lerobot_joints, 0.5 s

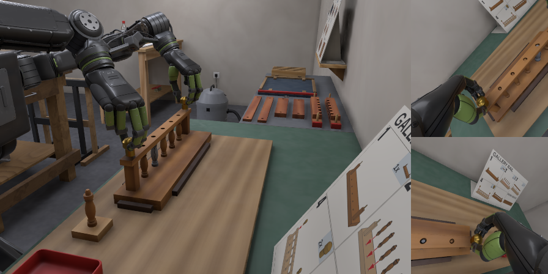R joints 130 29 -116 98 -94 85 -83, 528 -161 1005, 0 0 -100, 83 -55 0, 18, tips 18 31 124, 24 64 125, 6 64 125, -10 40 60, -21 40 54. L joints 104 45 -84 91 84 -72 26, 565 178 1003, 1 0 -100, -92 38 -1, 18, tips 16 -31 124, 25 -65 125, 5 -64 125, -10 -40 59, -21 -39 53. Torso joints 298. Base. Camera 763 -737 1243, -14 92 -36, 99 15 0
{"right_j1.pos": 129.5, "right_j2.pos": 29.1, "right_j3.pos": -115.9, "right_j4.pos": 98.2, "right_j5.pos": -93.9, "right_j6.pos": 85.0, "right_j7.pos": -83.3, "right_grip.pos": 19, "right_thumb_x.pos": 18.0, "right_thumb_y.pos": 30.6, "right_thumb_z.pos": 123.7, "right_index_x.pos": 23.8, "right_index_y.pos": 63.7, "right_index_z.pos": 125.1, "right_middle_x.pos": 5.8, "right_middle_y.pos": 63.7, "right_middle_z.pos": 125.1, "right_ring_x.pos": -9.7, "right_ring_y.pos": 40.0, "right_ring_z.pos": 59.7, "right_little_x.pos": -21.0, "right_little_y.pos": 39.6, "right_little_z.pos": 53.8, "left_j1.pos": 104.0, "left_j2.pos": 44.8, "left_j3.pos": -83.7, "left_j4.pos": 91.3, "left_j5.pos": 84.2, "left_j6.pos": -72.1, "left_j7.pos": 26.4, "left_grip.pos": 19, "left_thumb_x.pos": 15.7, "left_thumb_y.pos": -31.4, "left_thumb_z.pos": 123.6, "left_index_x.pos": 24.6, "left_index_y.pos": -65.1, "left_index_z.pos": 125.1, "left_middle_x.pos": 5.4, "left_middle_y.pos": -63.7, "left_middle_z.pos": 124.7, "left_ring_x.pos": -9.7, "left_ring_y.pos": -40.0, "left_ring_z.pos": 58.7, "left_little_x.pos": -21.0, "left_little_y.pos": -39.1, "left_little_z.pos": 53.2, "t1.pos": 297.5, "forward.pos": 0.0, "left.pos": 0.0, "turn_left.pos": 0.0}

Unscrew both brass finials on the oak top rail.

{"right_j1.pos": 123.3, "right_j2.pos": 45.6, "right_j3.pos": -107.8, "right_j4.pos": 100.3, "right_j5.pos": -86.6, "right_j6.pos": 61.1, "right_j7.pos": -145.2, "right_grip.pos": 5, "right_thumb_x.pos": 12.9, "right_thumb_y.pos": 38.4, "right_thumb_z.pos": 121.0, "right_index_x.pos": 23.2, "right_index_y.pos": 59.6, "right_index_z.pos": 123.9, "right_middle_x.pos": 6.6, "right_middle_y.pos": 59.9, "right_middle_z.pos": 123.2, "right_ring_x.pos": -9.7, "right_ring_y.pos": 41.7, "right_ring_z.pos": 56.0, "right_little_x.pos": -21.0, "right_little_y.pos": 40.6, "right_little_z.pos": 51.8, "left_j1.pos": 110.1, "left_j2.pos": 31.3, "left_j3.pos": -92.4, "left_j4.pos": 89.3, "left_j5.pos": 69.4, "left_j6.pos": -98.8, "left_j7.pos": 88.4, "left_grip.pos": 5, "left_thumb_x.pos": 15.8, "left_thumb_y.pos": -42.7, "left_thumb_z.pos": 120.1, "left_index_x.pos": 23.2, "left_index_y.pos": -58.9, "left_index_z.pos": 124.1, "left_middle_x.pos": 6.0, "left_middle_y.pos": -59.7, "left_middle_z.pos": 123.7, "left_ring_x.pos": -10.6, "left_ring_y.pos": -41.9, "left_ring_z.pos": 56.2, "left_little_x.pos": -20.9, "left_little_y.pos": -40.1, "left_little_z.pos": 51.7, "t1.pos": 298.4, "forward.pos": 0.1, "left.pos": 0.0, "turn_left.pos": 0.0}
